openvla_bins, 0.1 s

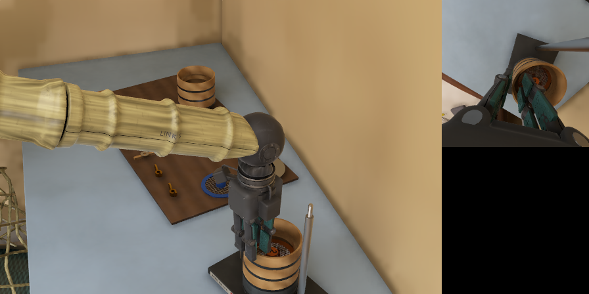R 59 174 1096, 0 81 59, 80 -35 49, 22. Base. Camera 942, 0 -81 -58

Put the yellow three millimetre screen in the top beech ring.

119 121 129 128 132 131 83 128 128 128
